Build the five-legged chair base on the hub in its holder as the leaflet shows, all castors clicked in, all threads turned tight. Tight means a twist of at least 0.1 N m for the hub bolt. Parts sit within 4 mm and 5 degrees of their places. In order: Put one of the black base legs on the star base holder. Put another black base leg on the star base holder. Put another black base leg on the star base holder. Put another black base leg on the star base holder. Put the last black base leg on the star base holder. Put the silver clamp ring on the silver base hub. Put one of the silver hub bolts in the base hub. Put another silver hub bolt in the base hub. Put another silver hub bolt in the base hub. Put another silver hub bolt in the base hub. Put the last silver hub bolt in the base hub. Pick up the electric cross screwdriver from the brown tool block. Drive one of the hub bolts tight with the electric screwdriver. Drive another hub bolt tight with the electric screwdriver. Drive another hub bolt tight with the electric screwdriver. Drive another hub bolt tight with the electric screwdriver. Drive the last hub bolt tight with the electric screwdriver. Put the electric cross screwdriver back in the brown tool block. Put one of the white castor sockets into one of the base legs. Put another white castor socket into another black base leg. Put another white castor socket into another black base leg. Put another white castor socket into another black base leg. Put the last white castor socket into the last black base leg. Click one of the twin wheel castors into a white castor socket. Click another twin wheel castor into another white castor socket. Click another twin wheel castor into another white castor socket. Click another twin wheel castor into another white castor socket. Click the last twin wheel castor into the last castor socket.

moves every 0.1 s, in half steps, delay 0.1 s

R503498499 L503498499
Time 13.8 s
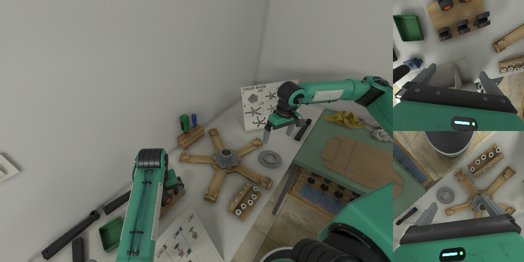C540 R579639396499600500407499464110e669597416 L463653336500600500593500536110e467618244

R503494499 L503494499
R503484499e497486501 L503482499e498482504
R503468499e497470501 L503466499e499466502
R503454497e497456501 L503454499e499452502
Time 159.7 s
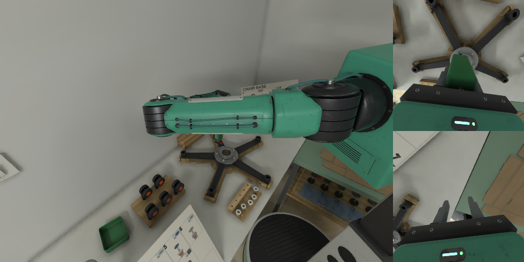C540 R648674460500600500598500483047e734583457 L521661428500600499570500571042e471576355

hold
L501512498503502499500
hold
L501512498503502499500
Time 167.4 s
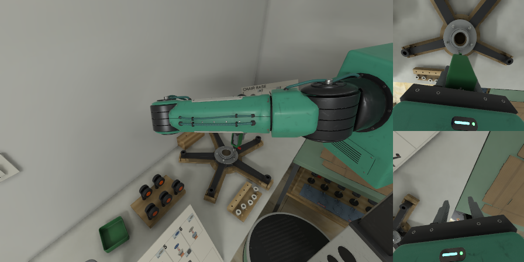C540 R648674460500600500598500483047e734583457 L544662417499600501573500568042e474580362

hold
L498510499
L501498498500500500500
hold
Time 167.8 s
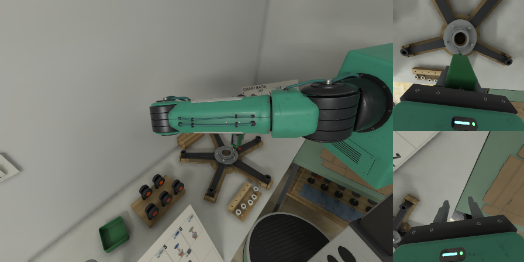C540 R648674460500600500598500483047e734583457 L544662417500600501572499569042e473580362

hold
L501498498
hold
hold
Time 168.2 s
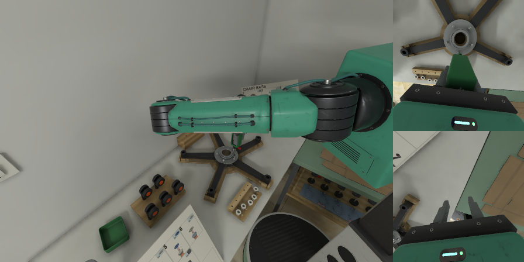C540 R648674460500600500598500483047e734583457 L544662417500600501572499569042e473581362

L501498498502492501500
L502496501502482501500
L502492501500484500500
L502486501
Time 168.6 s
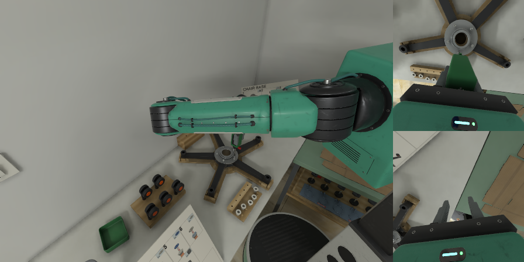C540 R648674460500600500598500483047e734583457 L544662417500600501567499574042e473581361

L501474498
L499464502
L487460523
L472464549499504502500
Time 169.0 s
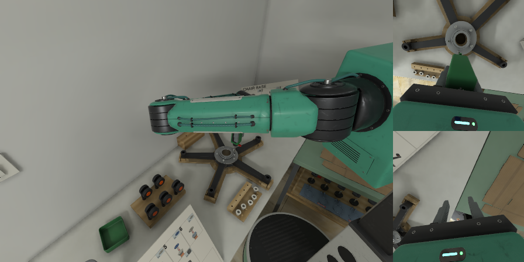C540 R648674460500600500598500483047e734583457 L544656418500600501566499575042e473579361

L458476572500506500500e507482526
L454490581500506500500e507484531
L458504572502504501500
L466512557502504501500
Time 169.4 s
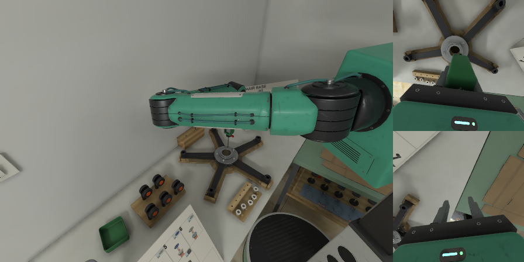C540 R648674460500600500598500483047e734583457 L535653433500600500568500573042e474576365

L478520532
L490522513
L500514500
L501504498
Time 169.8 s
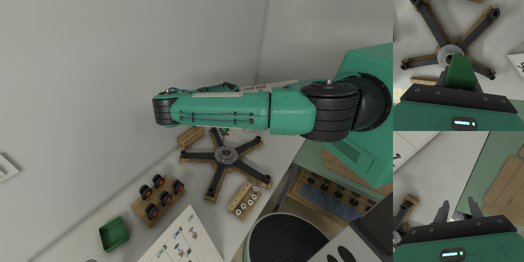C540 R648674460500600500598500483047e734583457 L531658439500600501569499572042e475577368

hold
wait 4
L501498498
L501504498
L501510498
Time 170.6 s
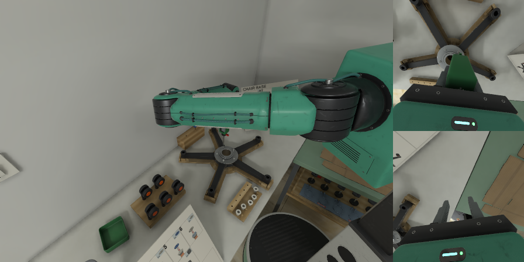C540 R648674460500600500598500483047e734583457 L531658439500600501569499572042e475578368

L502512496500502500500
L502510496
L502512496
L501514498
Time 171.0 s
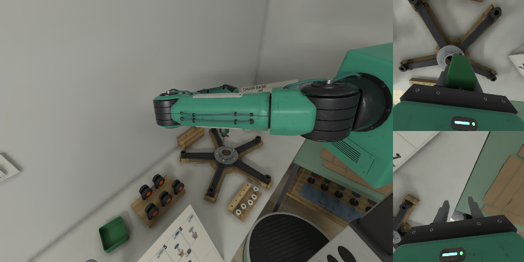C540 R648674460500600500598500483047e734583457 L531660439500600501570499571042e475579368

hold
L497514497499502502500
hold
L496514498502502501500
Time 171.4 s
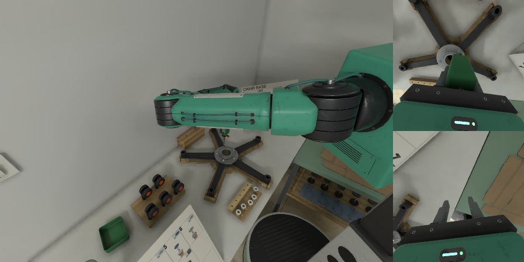C540 R648674460500600500598500483047e734583457 L532660439500600500570500571042e476579369

hold
hold
hold
L497512497501502503500
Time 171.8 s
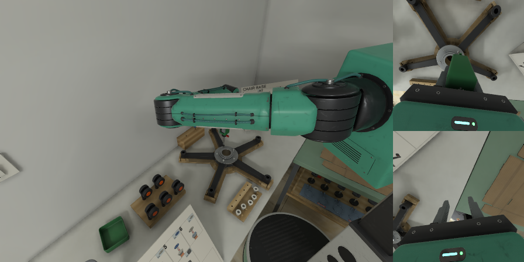C540 R648674460500600500598500483047e734583457 L532660439501600500571499570042e475579369

hold
L501512498
hold
L496512498500502500500
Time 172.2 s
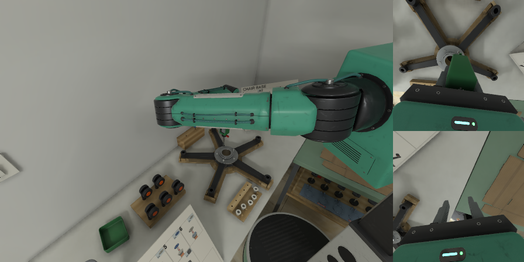C540 R648674460500600500598500483047e734583457 L532660439500600501572499570042e476579369

L499512497
L499512497
hold
hold
